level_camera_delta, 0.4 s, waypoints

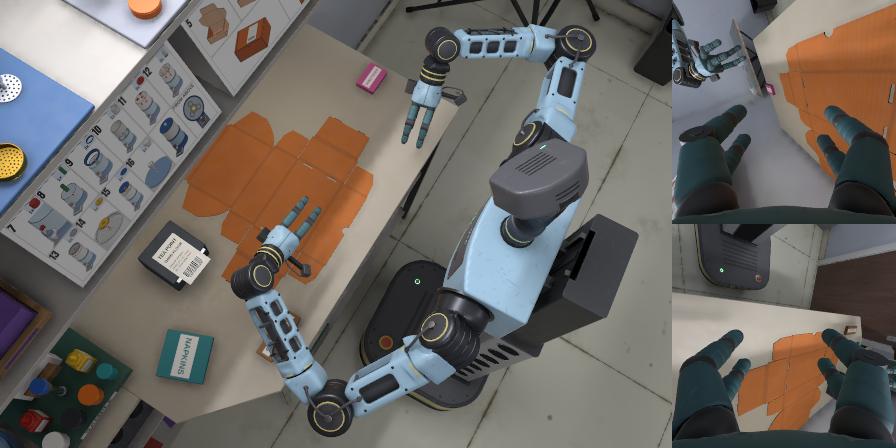R 260 1344 712, -17 78 -60, -29 -62 -73, 82, tips 19 -50 132, 19 48 132, -19 48 132, -19 -48 132. L -17 1324 478, 42 47 78, -46 85 -26, 81, tips 19 50 132, 19 -47 132, -19 -47 132, -19 47 132. Base. Camera 1491, 5 94 33, 100 -5 0

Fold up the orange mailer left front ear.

R408514428456491519508t500497500i500505499m500505499r500495499 L536555428491523471509t500503500i500494499m500494499r500506499 B500500500
